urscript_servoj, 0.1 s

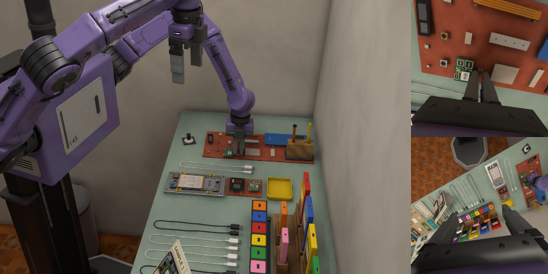R joints 143 -2 76 58 93 134 -169, 419 60 493, 0 0 -100, 0 100 0, 94. L joints 136 38 -4 104 -37 -38 -51, 447 410 27, 0 0 -100, 95 32 0, 11. Torso joints 749. Base. Camera 837 -819 955, -32 76 -56, 92 39 0
servoj([2.4910, -0.0336, 1.3230, 1.0182, 1.6304, 2.3349, -2.9416]) # right
rq_move(0) # right
servoj([2.3729, 0.6650, -0.0686, 1.8216, -0.6428, -0.6608, -0.8943]) # left
rq_move(224) # left
set_torso([0.749])
set_base([0.000, 0.000, 0.0000])

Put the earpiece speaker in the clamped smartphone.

servoj([2.3436, 0.6621, -0.0604, 1.8118, -0.6510, -0.6396, -0.8942]) # left
set_base([0.000, 0.000, -0.0003])
